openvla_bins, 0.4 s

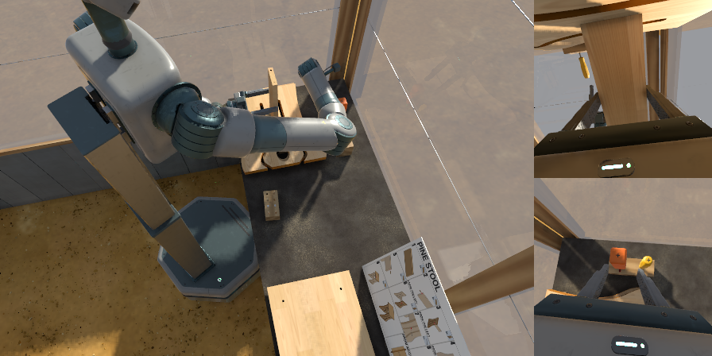R 278 -312 1479, 48 28 83, 15 91 -40, 66. L 27 -348 1566, 98 -21 3, -20 -86 48, 100. Base. Camera 2099, -5 -48 -88

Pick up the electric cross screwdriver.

133 120 130 120 136 120 132 128 128 128 128 128 128 179 128 128 128
